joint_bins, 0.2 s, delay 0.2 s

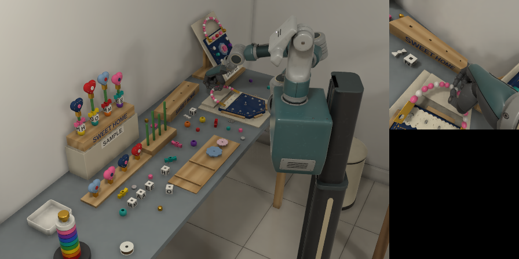R joints 79 115 -97 100 82 -37 15, 328 -613 54, 0 1 -100, 91 -41 0, 1, tips 18 34 107, 19 55 108, 6 45 65, -10 43 58, -22 41 53. Torso joints 624. Base. Camera 225 1274 1155, 8 -82 -57, -100 -10 0

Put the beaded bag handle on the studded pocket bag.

127 127 125 128 127 131 129 0 128 128 128 128 128 128 128 128 128 128 128 128 128 128 128 128 128 128 128
